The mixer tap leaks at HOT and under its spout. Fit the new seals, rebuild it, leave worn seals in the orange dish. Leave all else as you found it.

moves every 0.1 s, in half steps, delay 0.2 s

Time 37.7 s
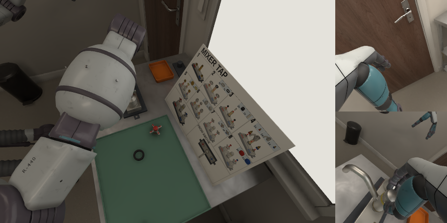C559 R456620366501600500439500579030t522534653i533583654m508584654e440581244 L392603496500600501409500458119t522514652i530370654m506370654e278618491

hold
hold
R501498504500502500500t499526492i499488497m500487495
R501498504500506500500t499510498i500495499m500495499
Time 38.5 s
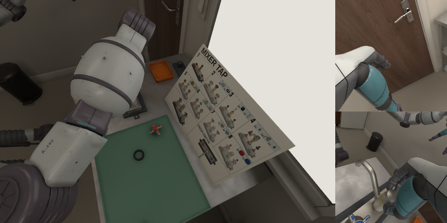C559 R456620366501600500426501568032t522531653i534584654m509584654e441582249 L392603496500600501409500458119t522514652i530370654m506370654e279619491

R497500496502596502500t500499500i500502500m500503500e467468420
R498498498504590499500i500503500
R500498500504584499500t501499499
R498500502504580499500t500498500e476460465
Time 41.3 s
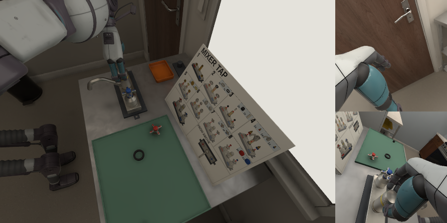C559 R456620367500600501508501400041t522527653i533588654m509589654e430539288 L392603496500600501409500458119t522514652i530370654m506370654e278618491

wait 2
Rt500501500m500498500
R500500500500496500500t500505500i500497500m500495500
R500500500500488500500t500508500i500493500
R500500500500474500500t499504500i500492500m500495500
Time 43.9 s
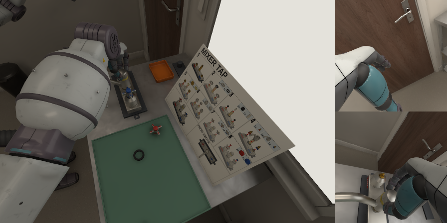C559 R456620367501600499501501600031t523532653i533583654m509583654e434575231 L392603496500600501409500458119t522514652i530370654m506370654e278618491

R503498504498400500500e532526590
R503500504498422502500
R501498504498462502500
hold
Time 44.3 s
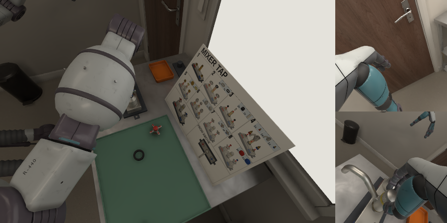C559 R456620366501600500435501576031t523532653i534583654m509584654e441583247 L392603496500600501409500458119t522514652i530370654m506370654e278619491

hold
Rt497521495m500490497
Rt498514497i499494499m500494498
R500498502500502500500t500503500i500499500m500498500
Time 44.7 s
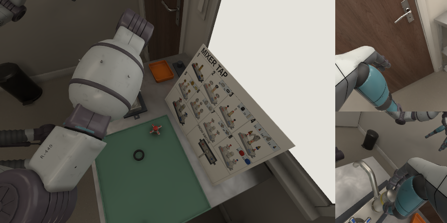C559 R456620366500600500429500570031t523532653i534583654m509583654e441584248 L392603496500600501409500459119t522514652i530370654m506370654e278619491

R500498502500508500500t501500500i500501500m499500500
R502500502500520500500t500500499m500501500e493488479
R502500502500540502500t500500499i500501499
R500498500500566500500i500501500m500502500
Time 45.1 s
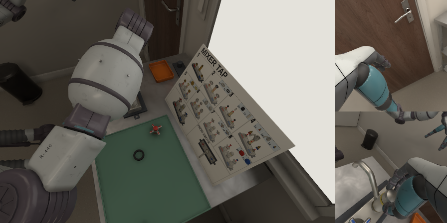C559 R456620367501600500430501571033t523530654i534584655m509584655e441583248 L392603496500600501409500458119t522514652i530370654m506370654e278619491

R498500498500586500500t500498500i500503500m500504500e474476427
R498498498502592500500t500498500i500504500
R498498500504586499500i500502500e471460442
R498500500504580499500
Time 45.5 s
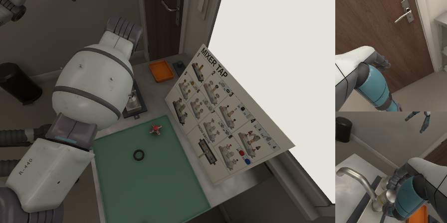C559 R456620367500600498465502594037t523529653i534586654m509587655e438579238 L392603496500600501409500459119t522514652i530370654m506370654e278618491

R500500500502578500500t499500500
R498500500502580500500e484456486
R498500500502580500500e494474503
R498498500502584498500t499500500e511514517
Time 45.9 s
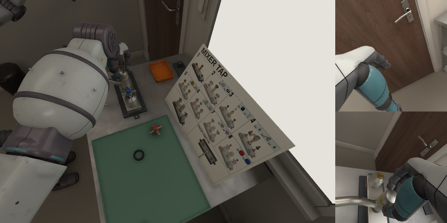C559 R456620367499600499522502598041t523527653i534588654m509589655e433572230 L392603496500600501409500458119t522514652i530370654m506370654e278618491

R500502500500588500500e522528537
R502502502500594500500
R501500504500600498500e520468576
R498500502498606498500
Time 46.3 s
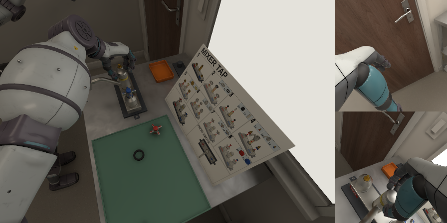C559 R456620367498600500577501563041t522527653i534588654m509589655e435571235 L392603496500600501409500458119t522514652i530370654m506370654e278618491

R498500502498612498500e518452615
R500500502496618501500
R500502502496620501500e504440629
R500502502494620501500e485410626
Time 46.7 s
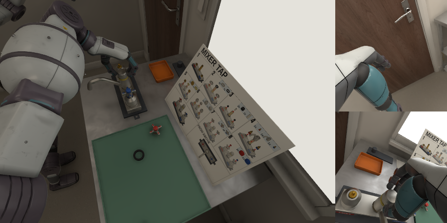C559 R456620367498600502600502504041t521527653i534588654m509589655e438565249 L392603496500600501409500458119t522514652i530370654m506370654e278618491

R500498500494620499500e469394624
R498496500494620501500e464408617
R498496500496620501500e460420605
R502496500496612501500e466444582
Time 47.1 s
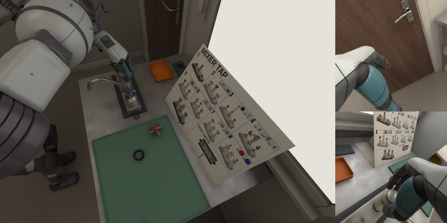C559 R456620367499600502562502422041t521527653i534588654m509589655e434546278 L392603496500600501409500458119t522514652i530370654m506370654e278618491

R502496500498574500500
hold
hold
R498500500498500500500
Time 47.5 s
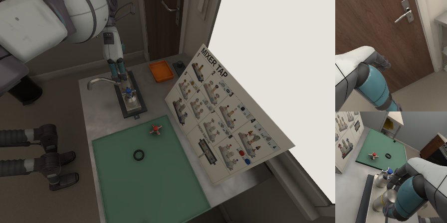C559 R456620367500600501506501400041t521527653i534588654m509589655e430539288 L392603496500600501409500458119t522514652i530370654m506370654e278618491

hold
hold
Rt500503500i500497500m500496499
R502500498500496500500t500506500i500495500m500494499
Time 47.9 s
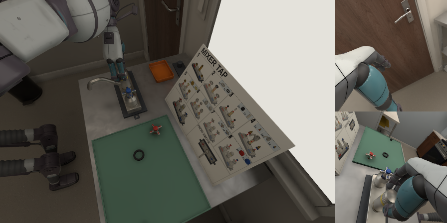C559 R456620367500600501503500400041t521527653i534588654m509589655e430539289 L392603496500600501409500458119t522514652i530370654m506370654e278618491

R500500498500484500500t500504500m500495500
R500500500500468500500t500499500i500495500m500501500
R500500500500434500500t500503500i500499500m500499500e495486468
R500500500500402500500t501512498i499495499m500495498
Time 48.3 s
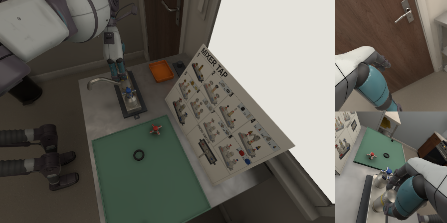C559 R456620367500600500508500400034t522530653i534585655m509585654e430539288 L392603496500600501409500459119t522514652i530370654m506370654e278618491

R498498500500384500500t501519496i499492498m500490497e496486420
R498498498502380498500t501520494i499491497m500490496e506512398
R500498498502380498500t501521494i499489497m499488496e523556377
R500498498502380500500e533598363
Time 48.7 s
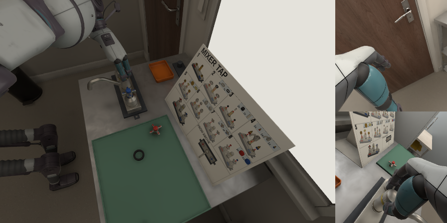C559 R456620367499600500562501422032t522532653i534583655m509584654e430537279 L392603496500600501409500459119t522514652i530370654m506370654e278618491

R502498498502382500500t500520495e525606360
R502496498504382499500
R502496498504388499500e489560380
R502496498504396499500
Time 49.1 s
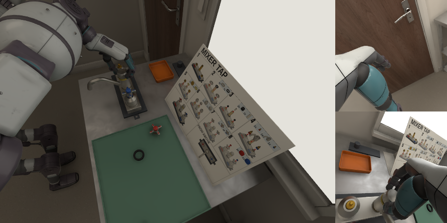C559 R456620367499600498600501504030t522532653i534582654m508583654e435556248 L392603496500600501409500459119t522514652i530370654m506370654e278618491

R502496498504404499500
R502496498504412501500e490548439
R504496499504416501500
R504496499502418502500e498534472
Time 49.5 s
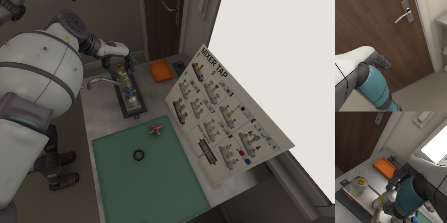C559 R456620367500600498578501563030t522532653i534582654m508583654e433563235 L392603496500600501409500459119t522514652i530370654m506370654e278618491

R504496499502420502500
R504496499502422502500
R504498499502420502500
R504498499502418502500e522540535
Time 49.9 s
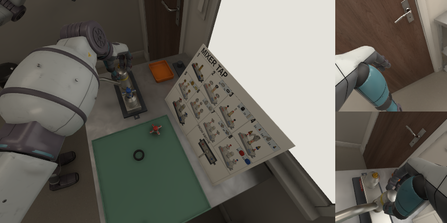C559 R456620367501600498531502595030t523532653i534582654m508583654e433570230 L392603496500600501409500458119t522514652i530370654m506370654e278618491

R504498501500414502500
R502498502500408500500e529530566
R502498502500400500500t498521494
R502498502498422502500
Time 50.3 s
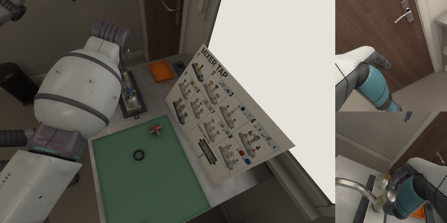C559 R456620366501600499474501597030t523532653i534582654m508583654e437579235 L392603496500600501409500458119t522514652i530370654m506370654e278618491

R502498502498462502500
hold
hold
hold
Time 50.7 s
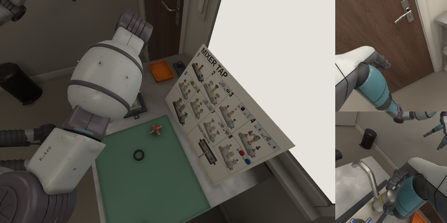C559 R456620366501600500430500571030t523532653i534582654m508583654e441584247 L392603496500600501409500459119t522514652i530370654m506370654e278618491

Rt499514497i499494499m500493498
R502498502500504500500t500503500i500498500m500498500e497488496
R502498502500512500500t500499500i500501500m500501500e496490490 Le502502500
R500498502500524502500
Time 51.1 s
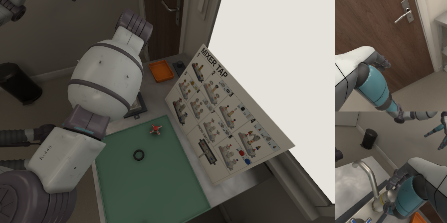C559 R456620366501600500430501571031t522532653i535583655m508584655e441584247 L392603496500600501409500459119t522514652i530370654m506370654e278618491

R500500502500552502500t500500499i500501499m500501499
R502498500500580500500t500500499i500501500e475474429
R500498498502592500500t500498500i500504500m500504500
R496496499504590499500t500497500i500504500e470462436
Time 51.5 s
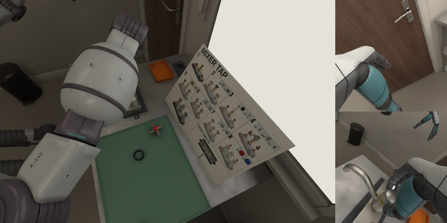C559 R456620367500600498458502591036t522529653i535585654m508585654e438580240 L393603496500600501409500458119t522514652i530370654m506370654e278619491

R498498500504584499500m500502500
R500500500502582500500t500499500i499501500e477454469
R500502500502580500500
R498500500502580500500
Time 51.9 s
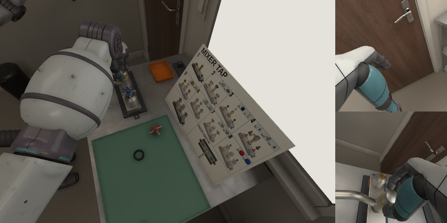C559 R456620367500600499510501599042t522526653i535589654m508588654e434575231 L392603496500600501409500458119t522514652i530370654m506370654e278619491

R498500500502582500500t500501500m501501500e504496512
R500500500500584498500e519524529
R500504500500588498500
R500502502500594500500
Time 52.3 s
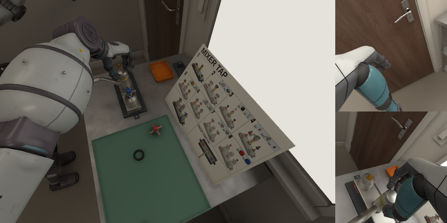C559 R456620367499600500568501574041t522527653i534589654m509589654e433571231 L392603496500600501409500458119t522514652i530370654m506370654e278618491

R498498502498600500500
R498500502498608498500e521458606
R500500502496616499500
R500500502496618499500e508442630
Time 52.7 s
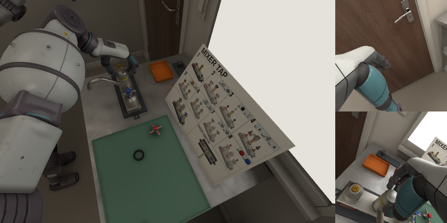C559 R456620367498600502599502514041t522527653i534589654m509589654e437566246 L392603496500600501409500458119t522514652i530370654m506370654e278618491

R500502502496620501500e492418631
R500498502496620501500e475400627
R498498500496620501500e466404621
R500498500496620501500e464420609
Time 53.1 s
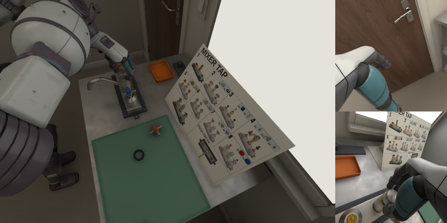C559 R456620367499600502583502444041t522527653i534589654m509589654e438557264 L392603496499600501409500458119t522514652i530370654m506370654e279619491

R502498500496618501500e465436597
R502496500496586503500e474460567
R500498500496542503500
hold
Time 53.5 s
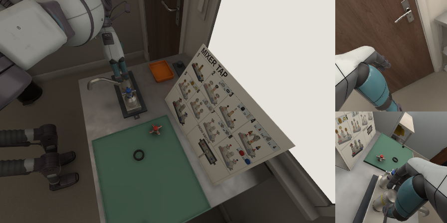C559 R456620367501600502517501401041t522527653i534589654m509589654e431541285 L392603496500600501409500458119t522514652i530370654m506370654e278618491

hold
R500500500500500500500
hold
R500500500t500502500i500498500m500498500
R500500500500498500500t500505500i500495500m500494500
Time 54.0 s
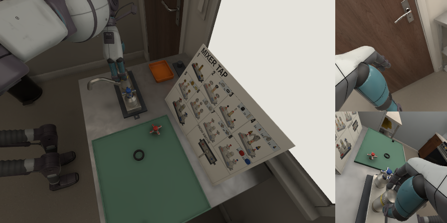C559 R456620367500600501507501400041t522527653i534589654m509589654e430539289 L392603496500600501409500458119t522514652i530370654m506370654e278619491

R500500500500494500500m500495500
R500500500500488500500t500504500i500495500m500495500
R500500500500470500500i499498499m500498499
R500500500500434500500t500512497i499495499m500495498e497488466
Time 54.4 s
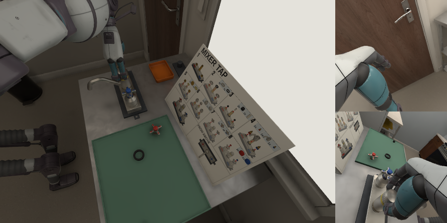C559 R456620367500600501510501400034t522530653i534585655m509585655e430539288 L392603496500600501409500459119t522514652i530370654m506370654e278619491

R500500500500400498500t501520495i499492498m499492497
R500498498500384498500t502520495i499491498m499491497e495486418
R500500498500380498500t502520495i499490498m500489497e510520393
R500500498502380500500e523558375
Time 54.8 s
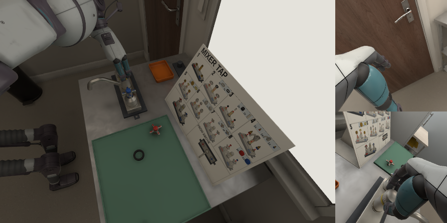C559 R456620367499600500565500424031t522533653i534584654m508584654e429537278 L392603496500600501409500458119t522514652i530370654m506370654e278619491

R500500498502382500500e535604361
R502500498504382499500
R502500498504384499500
R502498498502390500500
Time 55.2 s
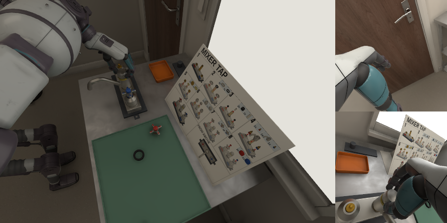C559 R456620367499600498599500487031t522533653i534583655m509584655e433547260 L392603496500600501409500459119t522514652i530370654m506370654e278618491

R502500498502398500500
R502500498504406501500e486548423
R502498498505414503500
R502498500502418502500
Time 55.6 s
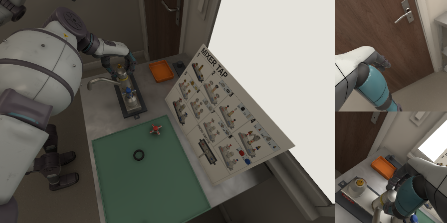C559 R456620367501600498576501565031t522532653i534583655m509584655e433563234 L392603496500600501409500458119t522514652i530370654m506370654e278619491

R502500500502420502500
R502500500502420502500e507542491
R504500499503422504500
R502500500501420504500e518538524
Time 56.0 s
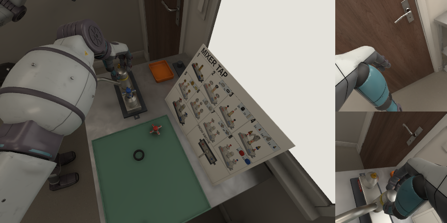C559 R456620367501600499535501594031t523532653i534583655m509584655e432569229 L392603496500600501409500458119t522514652i530370654m506370654e279619491

R502500500500418502500
R502500502498414502500t499520494
R502500502498406502500e532534574
R500500502498402502500 Le500500500
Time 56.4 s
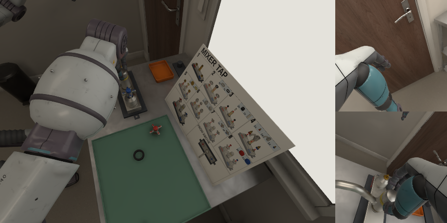C559 R456620366502600500479501598031t523532653i534583655m509584655e435577233 L392603496500600501409500458119t522514652i530370654m506370654e278619491

R500500502498430502500
hold
R500500500498494502500
hold
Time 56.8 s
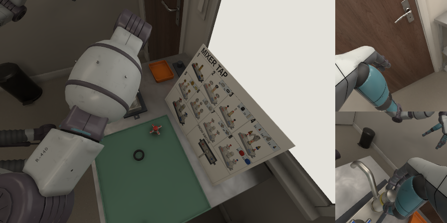C559 R456620366501600501431500572030t523532653i534583655m509584655e440582246 L392603496500600501409500458119t522514652i530370654m506370654e279618491

R500500502t499515496i499494498m500493497
R500500502498502500500t499508498i499497499m500496498
Rt500501500i500499500m500499500
R500500502500510500500t500499500i500501500m500500501
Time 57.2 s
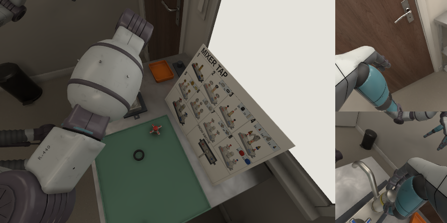C559 R456620366500600500430500571031t522532653i534583654m509584654e441583247 L392603496500600501409500459119t522514652i530370654m506370654e278619491

R500500500500522500500m500501500
R500500500500542500500i500501500
R500500500500570500500t500500499i500501500m500502500e478478439
R500498498502588500500t500497500i500504500m500504500
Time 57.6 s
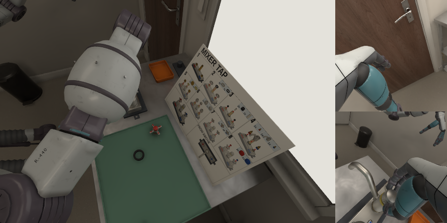C559 R456620367500600499442501581035t522529653i534585655m509585655e440582244 L392603496500600501409500458119t522514652i530370654m506370654e278619491

R498496498502590500500
R498498500504584499500i500503500e472458448
R500500502504580499500t500499500
R500500500502580500500t500501500i499500500
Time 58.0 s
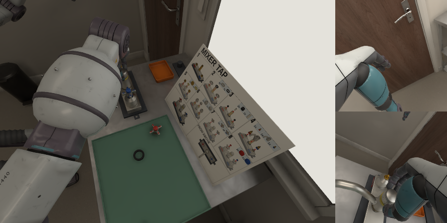C559 R456619366500600498492502600041t522527653i534588655m509589655e436577234 L392603496500600501409500459119t522514652i530370654m506370654e278618491

R498500500502580500500
R498500500502580500500t499500500e499486504
R498500500500582498500e516522522
R500502500500588498500
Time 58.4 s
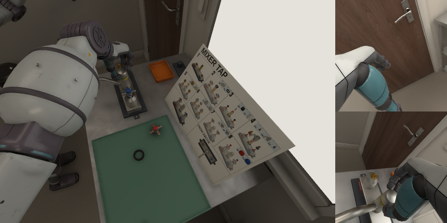C559 R456620367499600499546501589041t522528653i534589655m509589655e432569229 L392603496500600501409500458119t522514652i530370654m506370654e278618491

R500504502500594500500
R500500502500602500500
R498500502498608498500
R500500502496614499500e521460618
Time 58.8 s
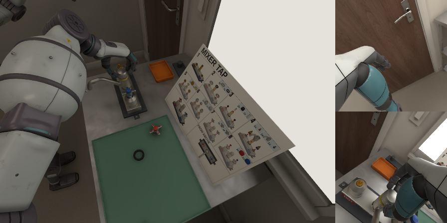C559 R456620367498600501593501537041t521527653i533589655m509589655e436569240 L392603496500600501409500458119t522514652i530370654m506370654e278618491

R500500502496618501500e514456629
R500500502496618501500e496424630
R500500502494620501500e481406626
R498496500494620499500e469400622
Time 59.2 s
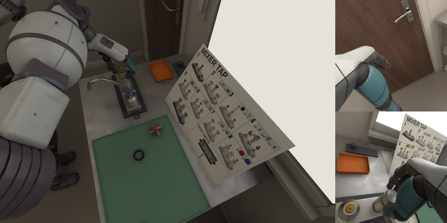C559 R456620367498600503595502468041t521527653i533589655m509589655e439563256 L392603496499600501409500458119t522514652i530370654m506370654e278619491

R498498500494620501500e461408613
R502496500496620501500e459422602
R502496500498606500500e472454577
R502498500498564500500
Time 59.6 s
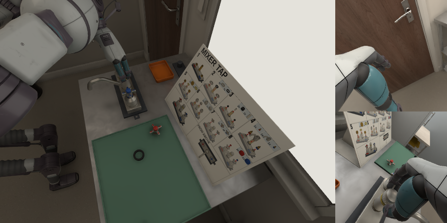C559 R456620367500600502530502405041t521527653i533589655m509589655e432541284 L392603496500600501409500458119t522514652i530370654m506370654e278618491

R502498500498524502500
R500500500498504502500
hold
Rm500499500
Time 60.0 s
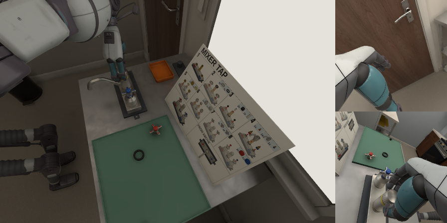C559 R456619367500600501502501400041t521527653i533589655m509589655e430540289 L392603496500600501409500459119t522514652i530370654m506370654e278619491

R500500500t500504500i500496500m500495500
R500500498500496500500t500507500i500495500
R500500498500488500500t500504500i500495500m500495500
R500500500500474500500t501500500i500499500m500499500
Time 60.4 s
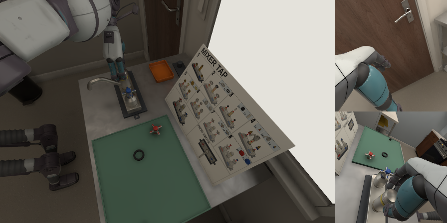C559 R456619367500600500502500400037t521529653i533587655m509586655e430540289 L392603496500600501409500458119t522514652i530370654m506370654e278619491

R500500500500444500500t501508498i500497499m500496498
R500500500500410500500t501516496i499493498m499492497e495484452
R500500500500390498500t501520495i499491498m499490496
R500498498500382498500e496490410
